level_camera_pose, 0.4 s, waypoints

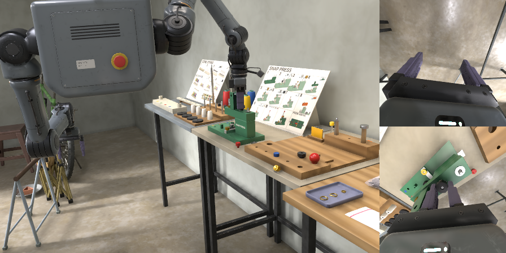R 193 318 1453, -1 100 1, -9 1 -100, 27. L -583 508 1514, 0 100 0, -98 0 -19, 94. Base. Camera 1268, -2 26 96, 100 7 0
R548580613499600501491501400027 L354627629500600500402500481094 B500500500

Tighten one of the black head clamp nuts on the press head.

R548579613499600500488500401042 L354627628
